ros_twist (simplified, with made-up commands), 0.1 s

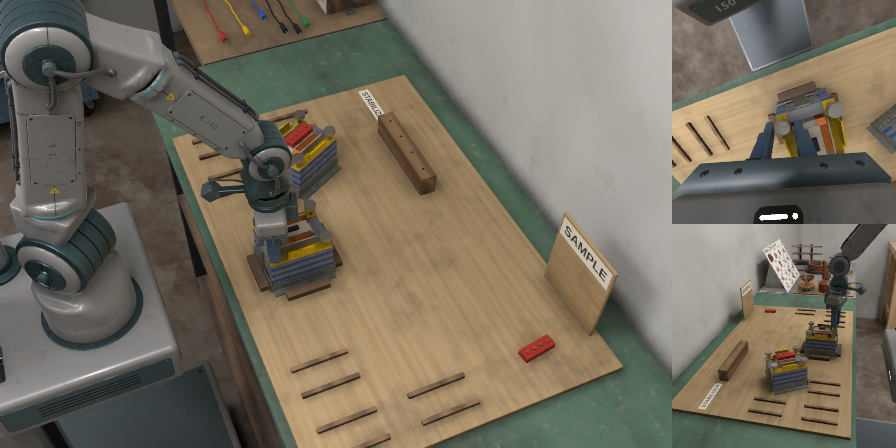R 367 -38 119, 1 0 -100, 26 97 0, 28. Base. Camera 143 -849 1138, 25 61 -76, 92 -39 -1

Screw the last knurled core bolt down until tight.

twist: {linear: {x: -0.004, y: -0.001, z: -0.001}, angular: {x: 0.00, y: 0.02, z: 2.30}}
gripper: {position: 0.028}
cmd_vel: {linear: {x: 0.000, y: 0.000}, angular: {z: 0.00}}
